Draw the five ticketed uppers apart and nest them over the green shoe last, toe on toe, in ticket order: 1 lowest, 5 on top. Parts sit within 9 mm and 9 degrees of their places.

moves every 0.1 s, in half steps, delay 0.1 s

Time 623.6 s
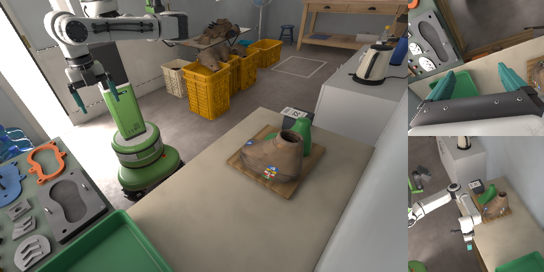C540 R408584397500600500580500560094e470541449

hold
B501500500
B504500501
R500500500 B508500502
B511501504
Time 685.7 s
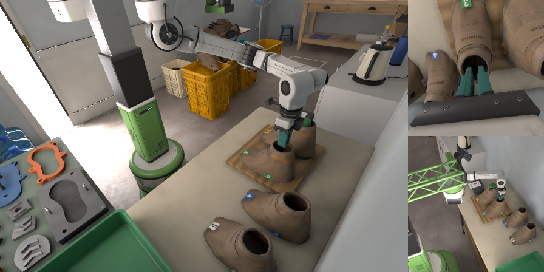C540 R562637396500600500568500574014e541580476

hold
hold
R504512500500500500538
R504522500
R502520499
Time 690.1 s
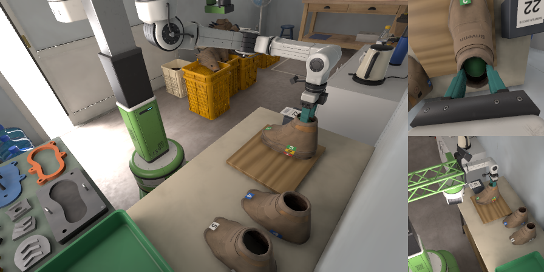C540 R592632424501600500569499573046e539571489

hold
R498498501502500499490
R498498501502500499490
R499496503502500499490
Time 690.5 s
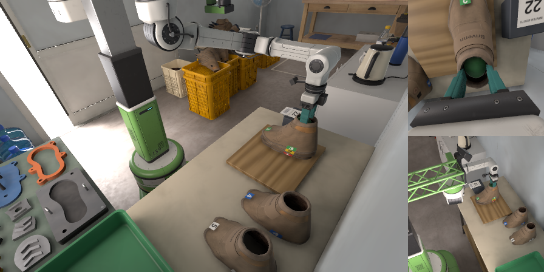C540 R592632424502600501569498573046e539571488

R500496500
R500494500
R499490498500500500476
R496472493e505480502
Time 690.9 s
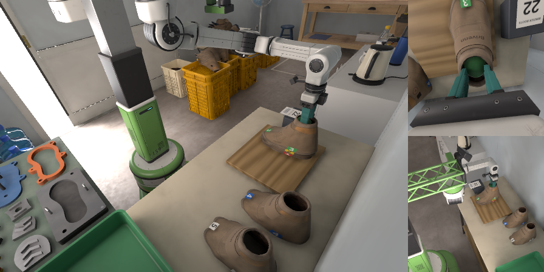C540 R592632425502600501569498573036e539570488

R493456481
R482456456
R469470428
R462492409500502500500
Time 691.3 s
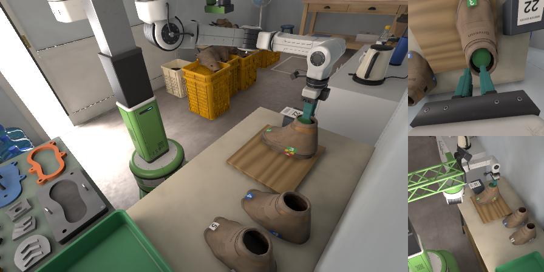C540 R589624418502600501569498573016e541566487

R460512406e522508442
R459522404e521512435
R458522402498500501500e519514432
R458522402e516516426
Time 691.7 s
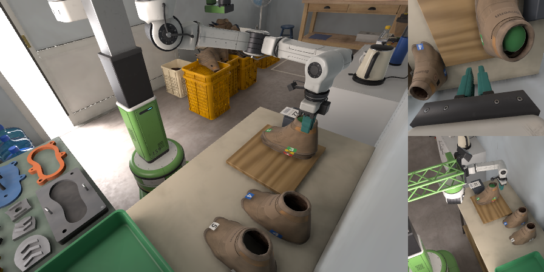C540 R581626398502600501569498572014e546568475

R458522402e514514423
R458522402e511514420
R459522404499500503500e507514418
R459522404e503512415
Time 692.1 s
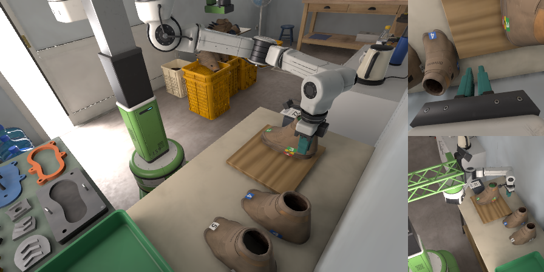C540 R572631377501600501569499572014e549571459

R458522402
R458522402
R459522404
R461522408
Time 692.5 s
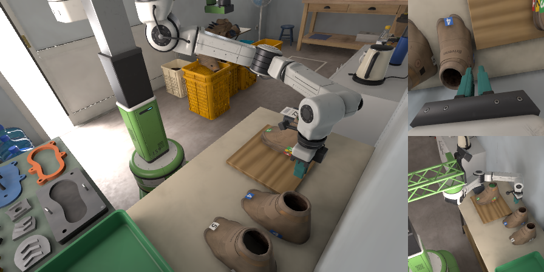C540 R564636356500600501569499572014e549573440

R465520415498502501500e485500418
R476522440
R487522471
R494514489
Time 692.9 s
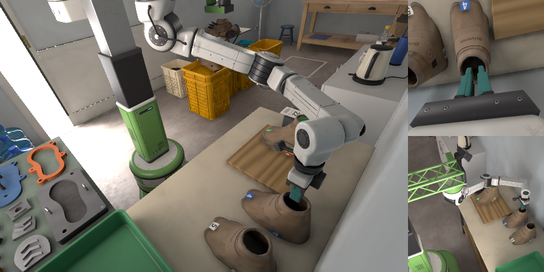C540 R557641341499600500570500572014e546574423

hold
hold
hold
R503516501499500498538
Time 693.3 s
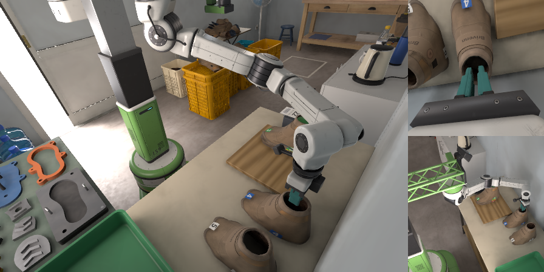C540 R557642340500600500570500572014e545575422

R506530499
R504526500
R502512499
R500502500
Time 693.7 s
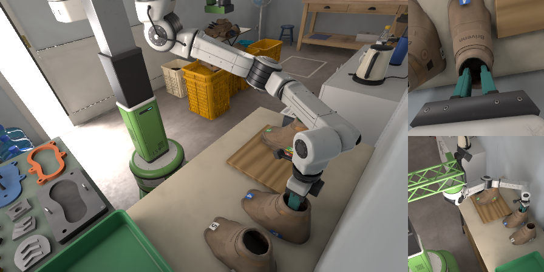C540 R558647340500600500570500572029e544577421

hold
hold
hold
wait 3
R500496500
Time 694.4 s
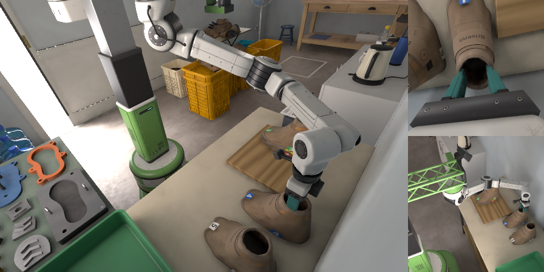C540 R558647340500600500570500572046e544578421

R500492500
R500484500
R498474501
R498466501
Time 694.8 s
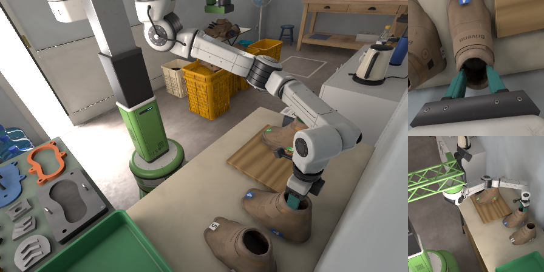C540 R558645340500600500570500572046e544577421

R500476500
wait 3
R498498501
hold
hold
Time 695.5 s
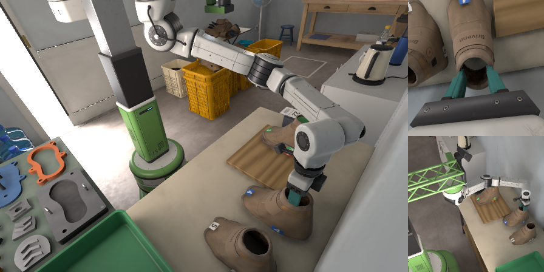C540 R558641340500600500570500572046e545575422

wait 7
R506476515
R515452533
R526438559e524468560
R531438578
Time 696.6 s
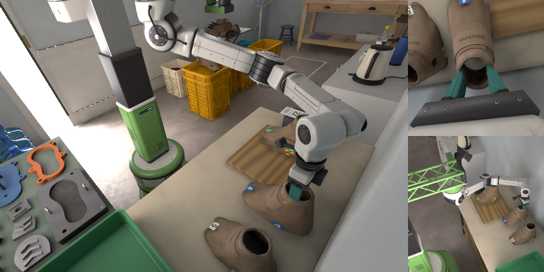C540 R559636344500600500570500572046e547574425

R537436589502500499500
R537436589
R536434587
R537436589e508466577
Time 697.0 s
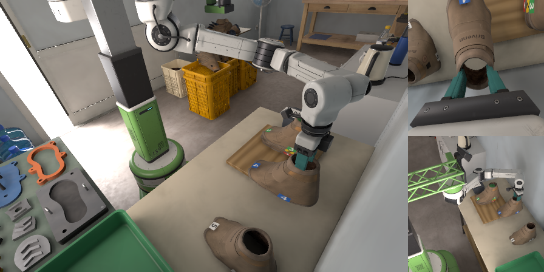C540 R566623361501600500570499572046e551568442

R537436589e504464577
R537436589502500499500e500462574
R537436589
R537438589
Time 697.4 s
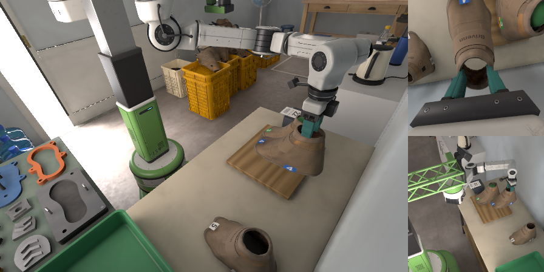C540 R574610380502600500570499572046e552560459

R538444591502498499500
R538454595
R541466601
R543480604
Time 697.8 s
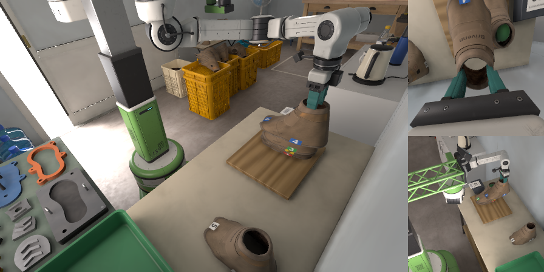C540 R583598399502600501569498572046e549555473

R542508598
R536538587
R524572560
R512596532502500499500
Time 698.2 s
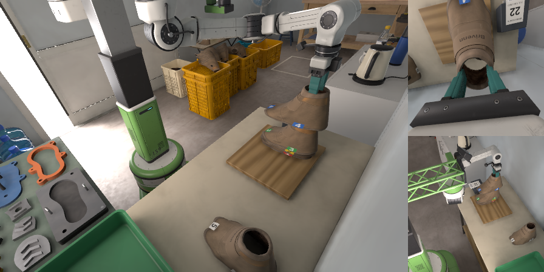C540 R591599420502600501569498572046e544556486

R506606511e485550506
R501600502e488544499
R500580500
R500560500
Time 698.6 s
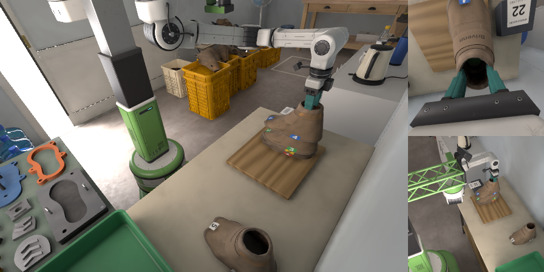C540 R593620424502600502569497572046e541567488

R498538501
R498524501
hold
R501504502
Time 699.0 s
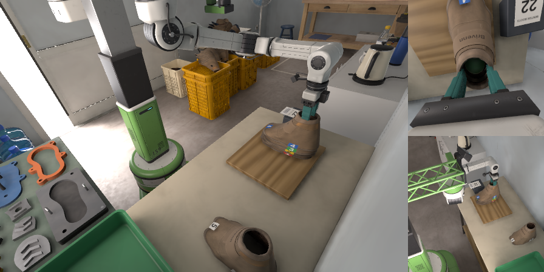C540 R593630424502600501569498572046e539572487

hold
hold
R500498500502500499490
R500496500502500499490
R500496500502500499490
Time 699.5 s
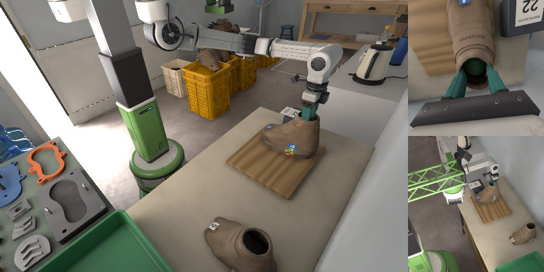C540 R593630424502600501569498572046e539572487

R500496500
R500494500
R500488500500500500476
R496468497
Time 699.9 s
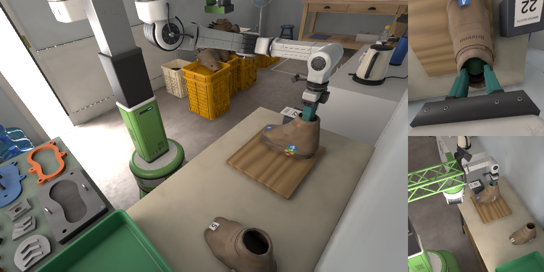C540 R593630424502600502569497572036e540572487

R492450488
R476448463
R461462437e518482475
R448484417e520494460
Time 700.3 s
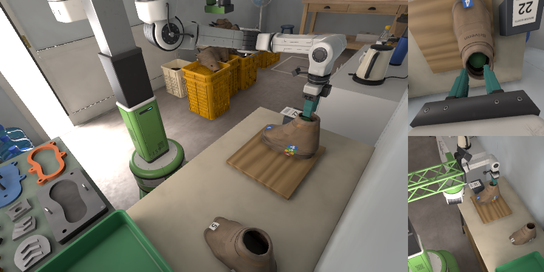C540 R591621421502600501569498572031e541569486

R442504409e517512451
R440518405e517520442
R440520405e517518437
R440520405e515516434
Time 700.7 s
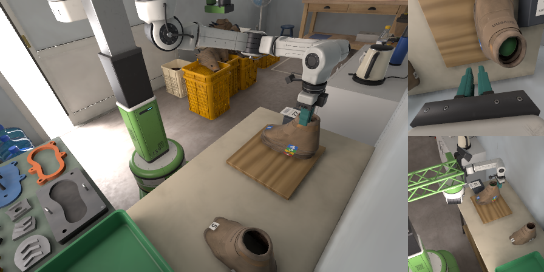C540 R579621402502600502569497572014e545570477

R439520403e512518428
R441520404e511518425
R441520404498500501500e507518422
R440520405e504514421
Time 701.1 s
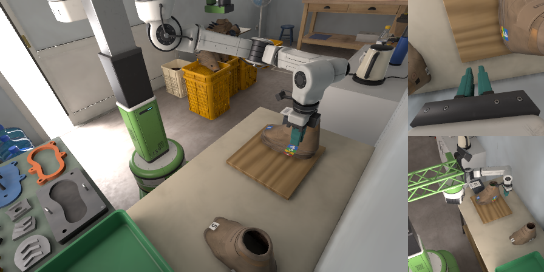C540 R566625382502600502569497572014e548573461

R440518405
R440518405
R440520405498500501500
R440520405e487510410
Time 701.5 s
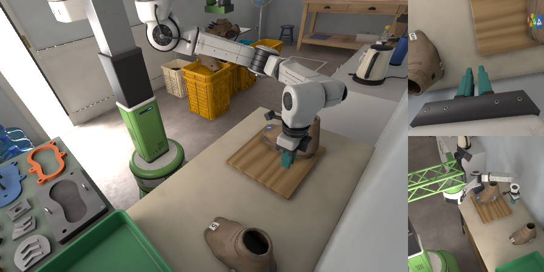C540 R554630361502600501569498572014e548576443

R441518404e484504407
R441518404e479500407
R440520405498500501500e472504406
R441520407e467502407
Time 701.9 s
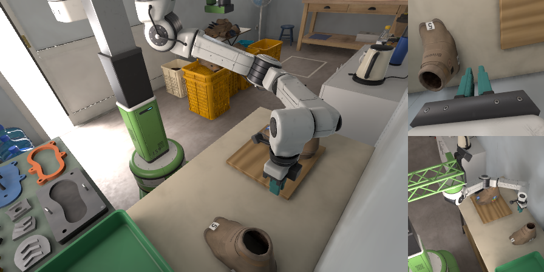C540 R541634341501600501569499572014e544578423

R441520407e461500408
R443518408e457496408
R447518415e453494414
R462520439498500501500
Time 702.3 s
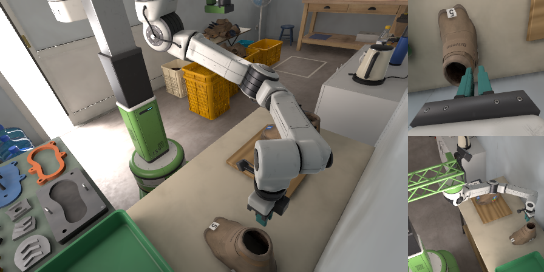C540 R528638321501600501569499572014e536577403

R479522468
R494516489
hold
hold
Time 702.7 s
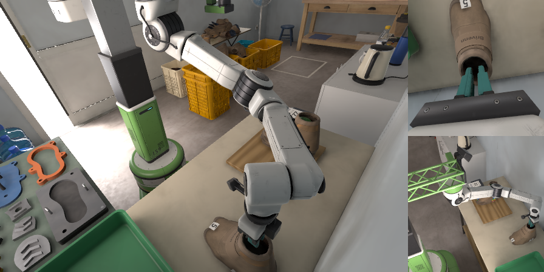C540 R523643312500600500569500572014e530578394

hold
hold
R502516499500500500538
R504528498
R502524499
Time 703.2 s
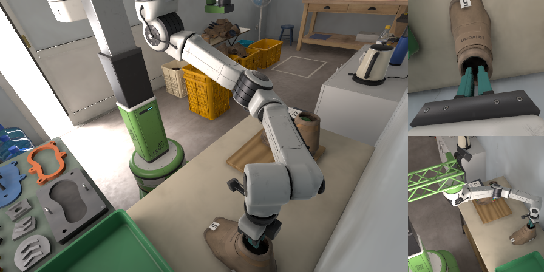C540 R523644312500600500569500572014e530578394

R502510499
hold
hold
hold
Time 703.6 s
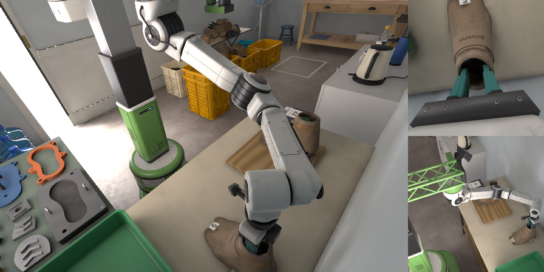C540 R524647312500600500569500572037e529580394

hold
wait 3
R500498500
R500492500
R500484500
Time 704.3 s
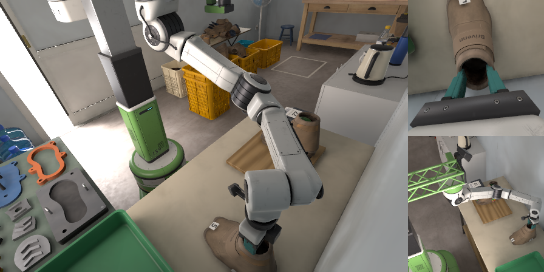C540 R524647312500600500569500572046e529580394

R500472500
R498466501
R500476500
hold
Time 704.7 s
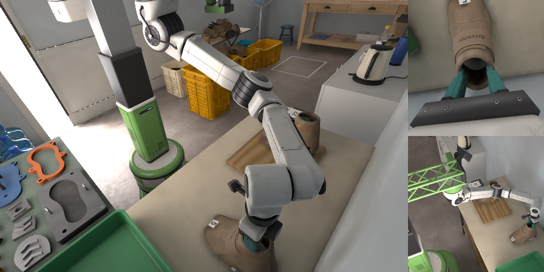C540 R524642312500600500569500572046e530578394

hold
R498498501
hold
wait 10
R506480512
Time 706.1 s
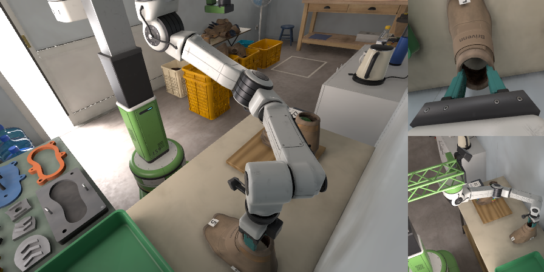C540 R524641312500600500569500572046e530578394

R517460529
R535452554e543482552
R547454573
R552454583
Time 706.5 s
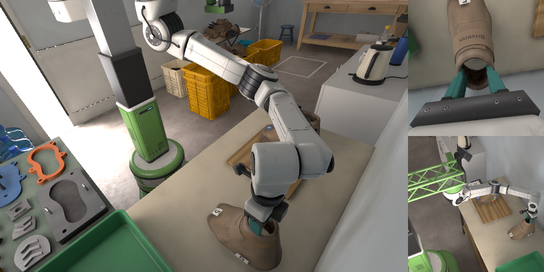C540 R529634320500600500569500572046e535576401

R551456586
R553456585
R556456586e533482582
R553454585502500499500e530476579
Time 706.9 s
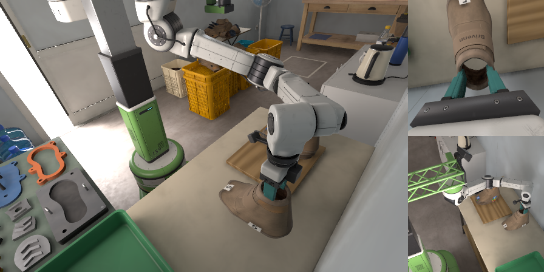C540 R540624338500600500569500572046e544574418

R553454585e524478577
R553456585e521476579
R553456585e522456581
R553456585502500499500e517452581
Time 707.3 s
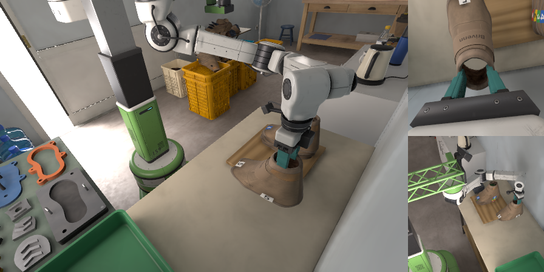C540 R551615356501600500569499572046e550569436

R553454585e509464579
R553454585e506458576
R553454585e503446580
R553456585e498454571
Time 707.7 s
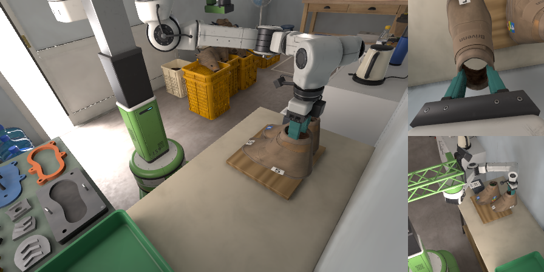C540 R563606374501600501569499572046e552560453

R552456583502500499500e493472565
R552456583e488492560
R553456585e486498557
R555464589e484506556
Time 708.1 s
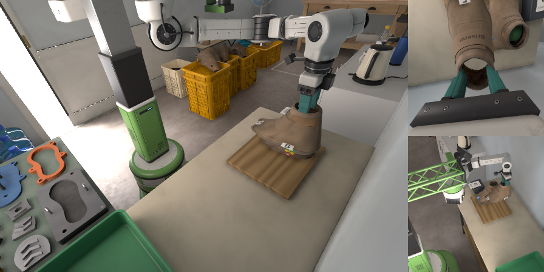C540 R574596392502600501569498572046e551554468

R556472590
R556482590
R557492588
R550520580
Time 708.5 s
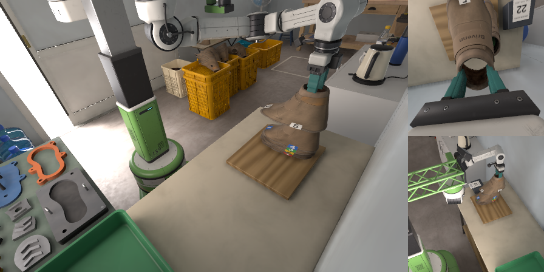C540 R586591411502600501569498572046e547554479

R541552567e483510536
R526582541e484522526
R512598519e488540511
R502600504e487552505
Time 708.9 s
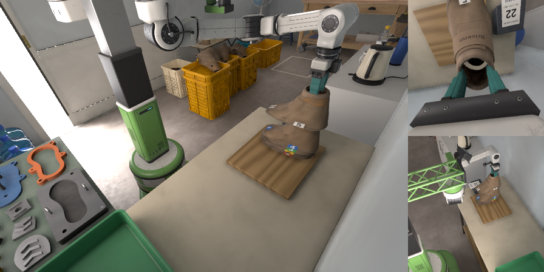C540 R594604423502600501569498572046e544556487

R498590501
R498572501
R500554500
R500534500
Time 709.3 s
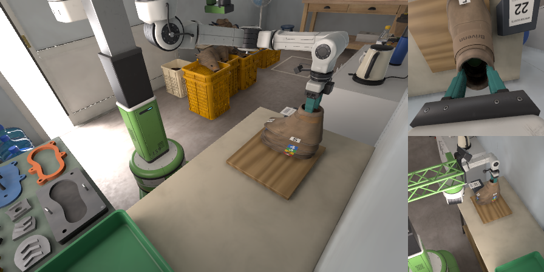C540 R594622423502600501569498572046e541567487

R497522499
hold
R500502500
hold
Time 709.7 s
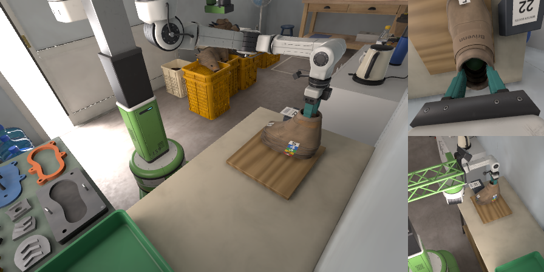C540 R594626423502600501569498572046e541570487

hold
R500498500501500497500
hold
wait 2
R501498502500500500490
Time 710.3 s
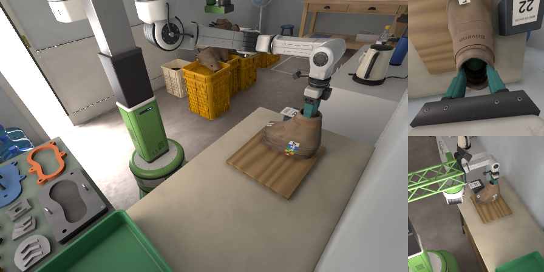C540 R594626423502600501569498572046e540570487

R501496502502500499490
R500496500502500499490
R500496500
R500494500
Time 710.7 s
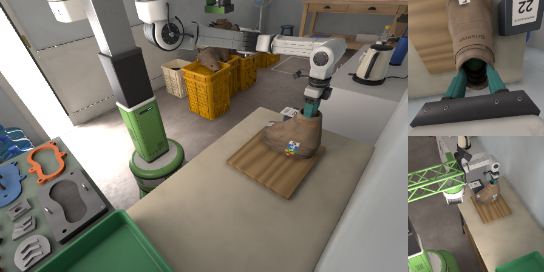C540 R594626423502600502569497573046e541570487

R500490500
R500478500
R500468500
R498474501
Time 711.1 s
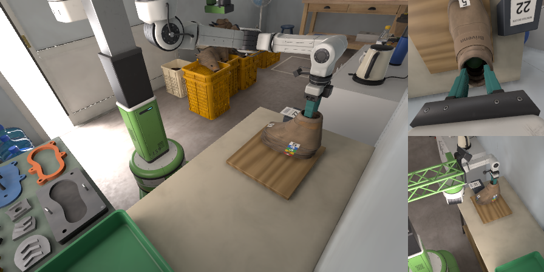C540 R594623423502600502569497572036e541569487

R497490499
R499498498500500500503
R500500500
hold
hold
